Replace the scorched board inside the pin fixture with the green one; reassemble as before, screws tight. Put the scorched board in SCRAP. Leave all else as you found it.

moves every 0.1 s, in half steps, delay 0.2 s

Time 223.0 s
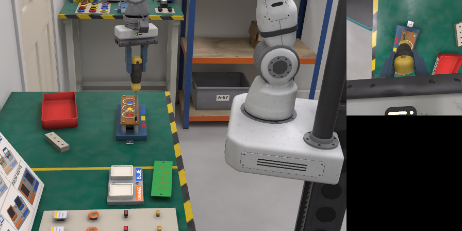C527 R480623552500600500411500454031e557512550

R498504497500380500500
R500504497501382502500
R500504497501382502500
R499504498500380500500
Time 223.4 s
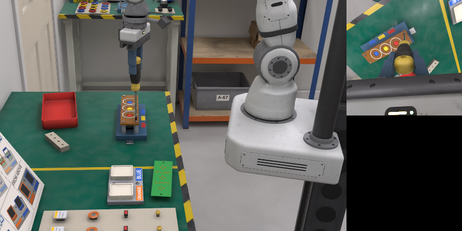C527 R479623551501600500477500403031e557512550

R499504498500380500500
R500504497500382500500
R502504496501382502500
R503504498501380502500
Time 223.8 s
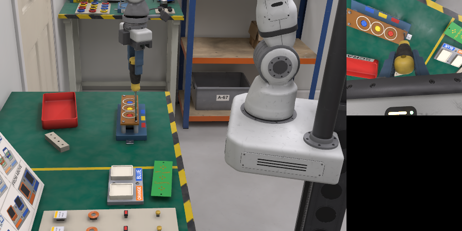C527 R479623551501600500559500419031e557512550

R502504499500380500500
R502504499500380500500
R502504499500382500500
R503504500500382500500
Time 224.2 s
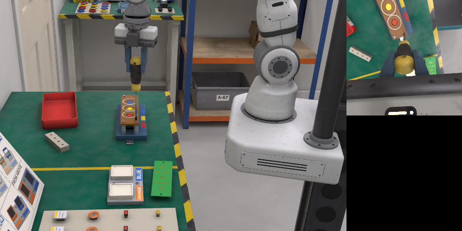C527 R480623551500600500600500492031e557512550

R503504500500380500500
R501504502500380500500
R501502502500388500500
R501496502500428500500
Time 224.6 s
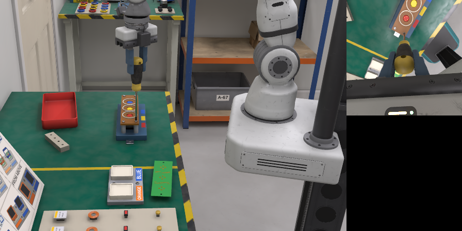C527 R480623551500600500571500570031e557512550

R502490499500480500500
R502488499500542500500
R499492498500590500500
R497498500500612500500
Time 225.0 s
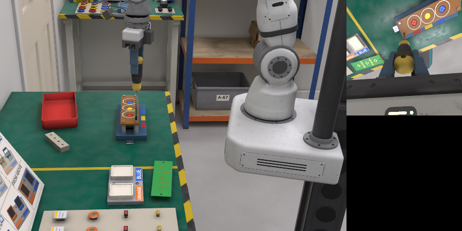C527 R480623551500600500528500596031e558512550

R497500500500616500500
R499500498498616501500
R499498498498616501500
R497498500500616500500
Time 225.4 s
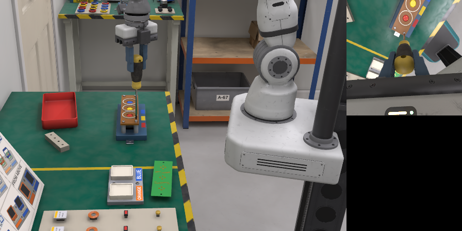C527 R480622551500600500586500552031e558512550

R497500500499616498500
R498502501499618498500
R500500503500618500500
R500498503500616500500
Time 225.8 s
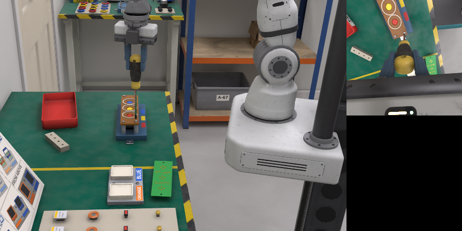C527 R480622551500600500595500469031e558512550

R498498501498616501500
R498500501498616501500
R500500503500616500500
R502500503499618498500
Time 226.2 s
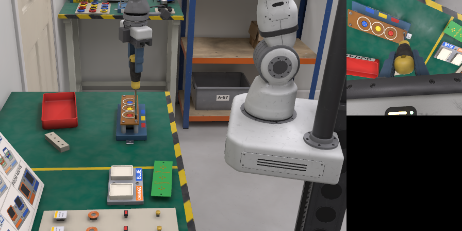C527 R479622551500600500539500408031e558512550

R501500502497618500500
R501500502498616501500
R501498502500616500500
R503498500500616500500
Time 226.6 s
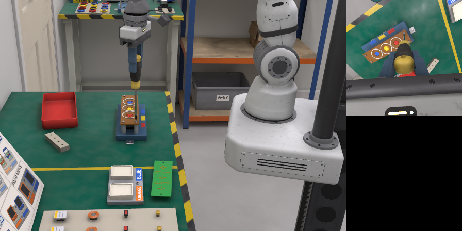C527 R479622551500600500455500411031e558512550

R503500500500616500500
R503502500500618500500
R503504500498610501500
R503508500498568501500
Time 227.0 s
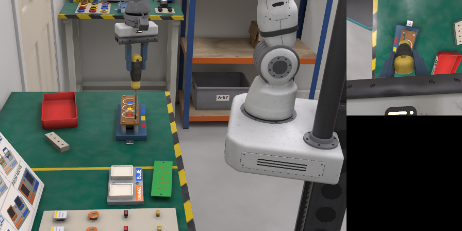C527 R480622552500600500403500475031e558512550

R503512500500526500500
R500508500
hold
hold
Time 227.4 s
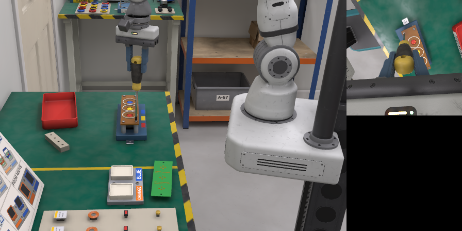C527 R480623552500600500404500527031e558512550

R498504501500452500500
R496504501500404500500
R496504501500382500500
R497504500501380502500
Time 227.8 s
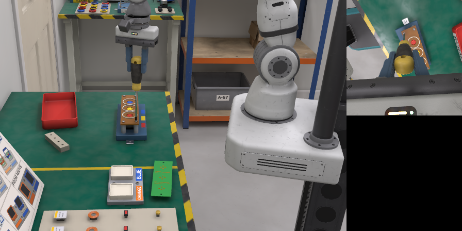C527 R480623552500600500401500516031e558512550

R499504498501382502500
R496504498501382502500
R496504498500380500500
R498504497500380500500
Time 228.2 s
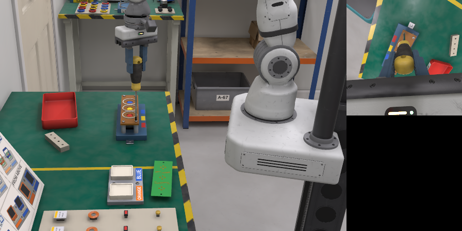C527 R480623552500600500423500436031e557512550

R498504497501382502500
R500504497501382502500
R500504497500380500500
R500504497500380500500
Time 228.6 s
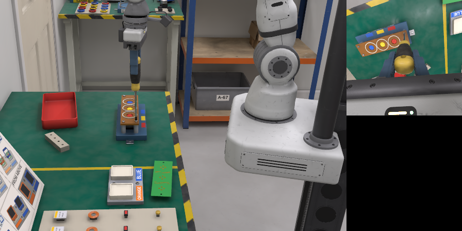C527 R479623551500600500498500400031e557512550

R500504497500382500500
R500504497500382500500
R502504499500380500500
R503504498500380500500
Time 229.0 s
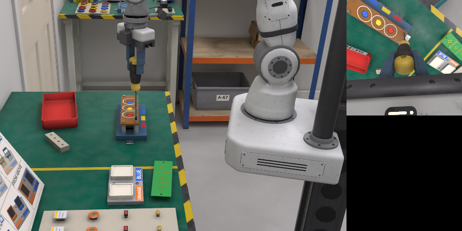C527 R479623551500600500575500433031e557512550

R503504498500380500500
R502504499500382500500
R503504500500382500500
R503504500500380500500
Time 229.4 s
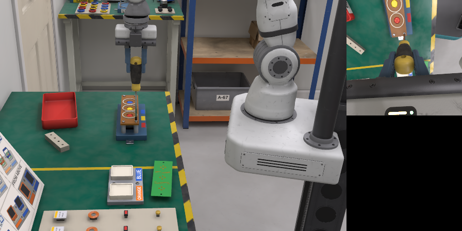C527 R480623551500600500599500514031e557512550

R503504500500380500500
R501502502500388500500
R501496502500428500500
R500490500500480500500
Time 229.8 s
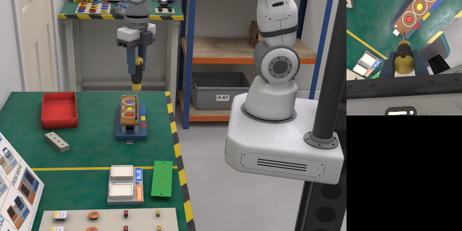C527 R480623551500600500554499584031e558512550

R499488498500542500500
R499492498500590500500
R499498498498612501500
R499500498498616501500
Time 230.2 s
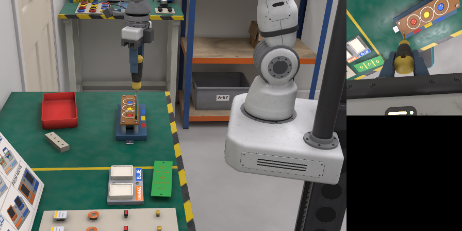C527 R480622551500600500539500592031e558512550

R499500498500616500500
R497500500499616498500
R497500500499616498500
R498500501500618500500
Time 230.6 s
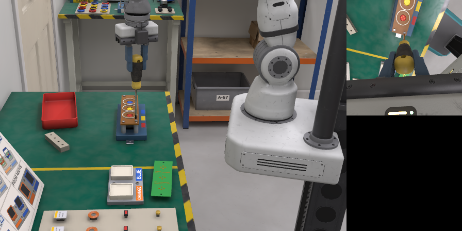C527 R480622551500600500595500533031e559511550

R498498501500618500500
R498498501498616501500
R498500504498616501500
R500500503500616500500
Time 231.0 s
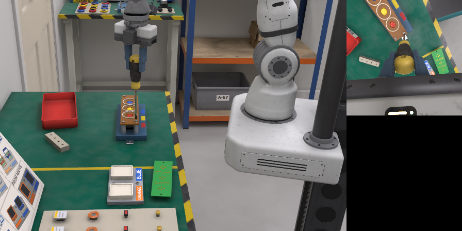C527 R479622551500600500586500449031e558512550

R501500502499616498500
R501500502499616498500
R500500503500618500500
R500498503500618500500
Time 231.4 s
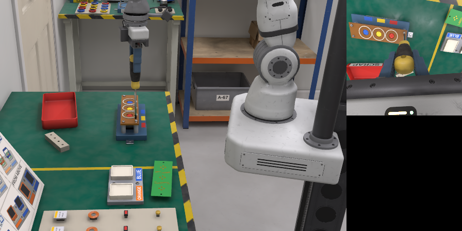C527 R479622551500600500518500402031e558512550

R501498502498616501500
R504500502498616501500
R503500500500616500500
R503500500500618500500
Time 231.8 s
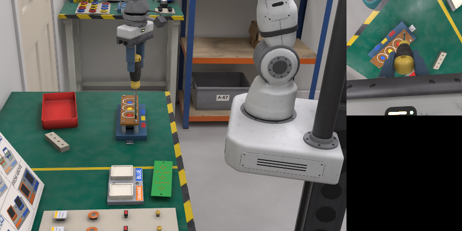C527 R479622552500600500437500422031e558512550

R503502500500618500500
R503504500498608501500
R502508499498568501500
R500510500500526500500
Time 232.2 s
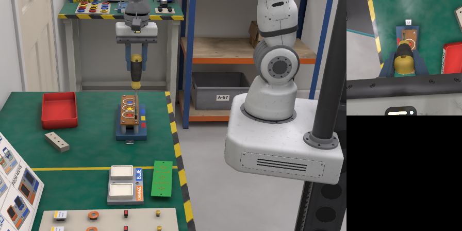C527 R480622552500600500400500497031e558512550

R500508500
hold
hold
R498504501500452500500
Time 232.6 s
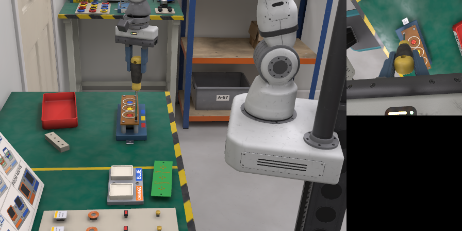C527 R480623552500600500404500528031e558512550

R497504500500404500500
R497504500500384500500
R497504500501382502500
R497504500501380502500
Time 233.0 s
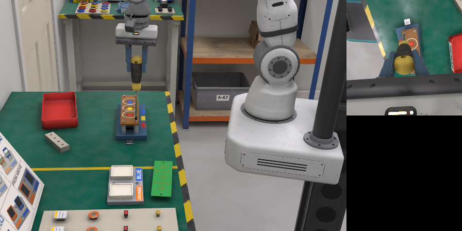C527 R480623552500600500400500495031e558512550

R496504498500380500500
R496504498500380500500
R498504497501382502500
R500504497501382502500
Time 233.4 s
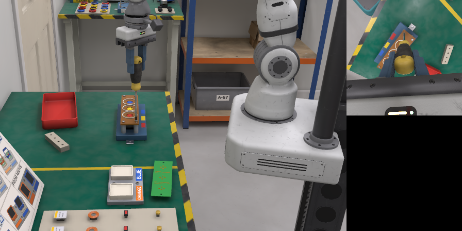C527 R480623552500600500439500421031e557512550

R500504497501380502500
R499504498500380500500
R500504497500380500500
R500504497500382500500
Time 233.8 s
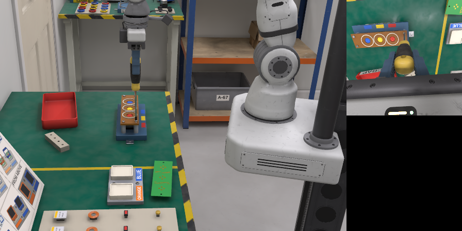C527 R479623551500600500520500402031e557512550

R500504497500382500500
R500504497500380500500
R503504498500380500500
R503504498500380503500
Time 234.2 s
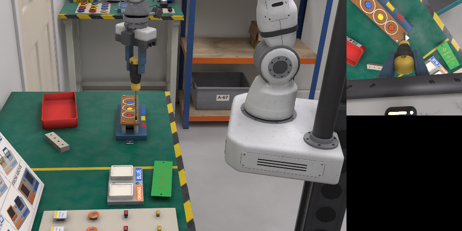C527 R479623551500600500587500451031e557512550

R504504499500380500500
R502504499500382500500
R503504500500382500500
R503504500500380500500
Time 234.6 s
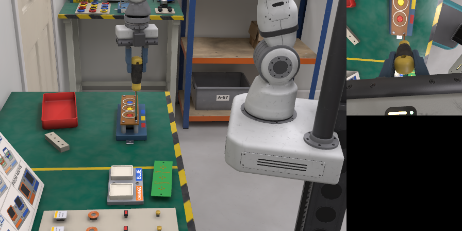C527 R480623551500600500594500534031e558512550

R501502502500388500500
R500496500500428500500
R500488500500480500500
R499488498500542500500
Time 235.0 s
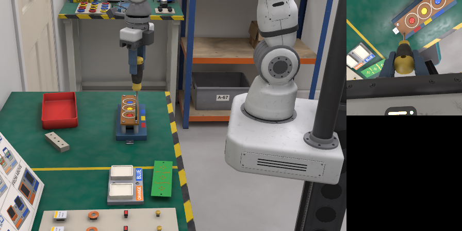C527 R480623551500600500537500593031e558512550

R499492498498590501500
R499498498497612500500
R499498498499616498500
R497500500500616500500
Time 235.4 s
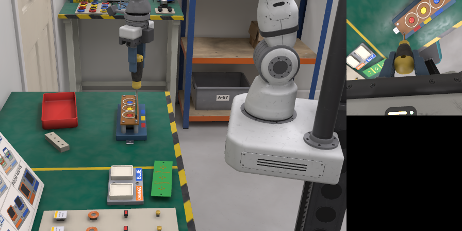C527 R480621551500600500556500583031e559511550

R497500500500616500500
R498500501500616500500
R498500501500616500500
R498500501500616500500
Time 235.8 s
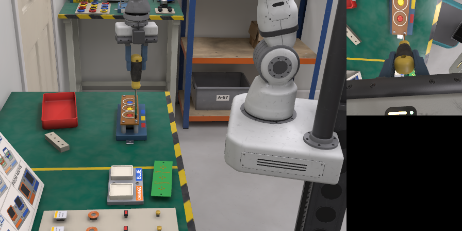C527 R480621550500600500599500512031e559511550

R498500501497618500500
R498500501497618500500
R498500501500616500500
R500498503500616500500
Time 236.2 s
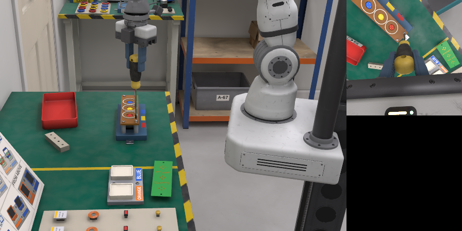C527 R479621551500600500574500432031e558512550

R500498503500616500500
R502500503498616501500
R501500502498616501500
R501498502498618501500
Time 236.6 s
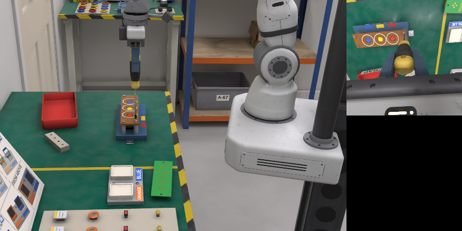C527 R479621551500600500497500400031e558512550

R501500502499618498500
R503500500499616498500
R503500500500616500500
R503500500500616500500
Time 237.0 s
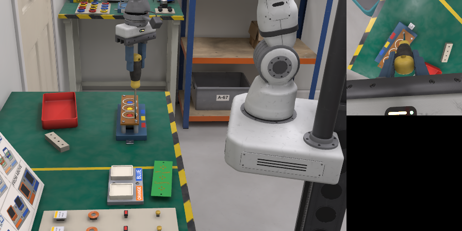C527 R479621552500600500422500437031e558512550

R503504500498610501500
R503510500498570501500
R502512499500526500500
hold
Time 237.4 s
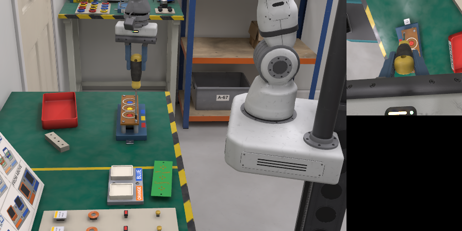C527 R480622552500600500401500516031e558512550

hold
hold
R498504501500450500500
R498504501500400500500
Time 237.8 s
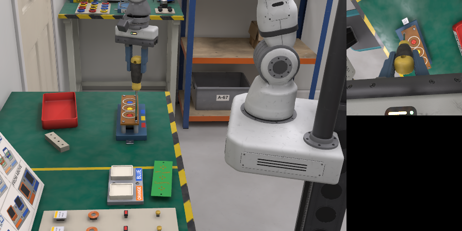C527 R480623552500600500404500528031e558512550

R497504500500380500500
R497504500501378502500
R497504500501376502500
R497504500500376500500
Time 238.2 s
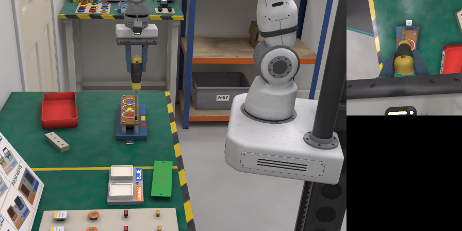C527 R480623552500600500404500472031e557512550

R496504498500376500500
R498504497501376502500
R499504496501376502500
R500504497501378502500
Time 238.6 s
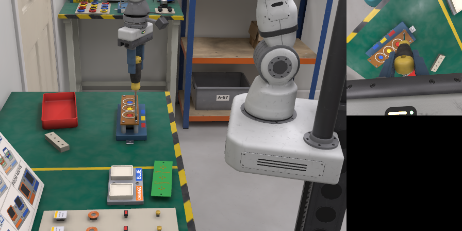C527 R479623552500600500462500408031e557512550

R500504497500378500500
R500504497500376500500
R500504497500376500500
R500504497500376500500
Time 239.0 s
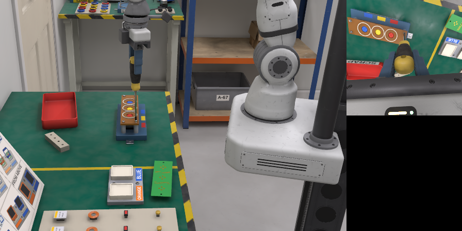C527 R479623551500600500547500412031e557512550

R503504498500376500500
R503504498500376500500
R504504499500378500500
R503502500500386500500
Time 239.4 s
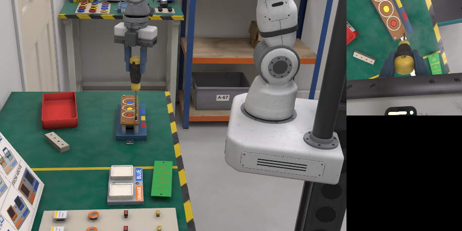C527 R480623551500600500598500482031e557512550

R502496499500424500500
R500490500500466500500
R500490500
hold
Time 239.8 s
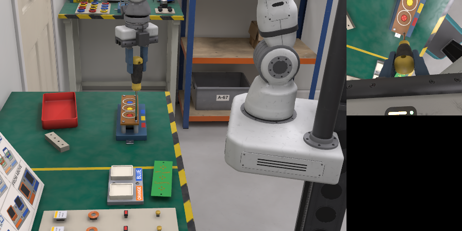C527 R480623551500600500584500554031e558512550

hold
hold
R500496500
R501494502500504500500
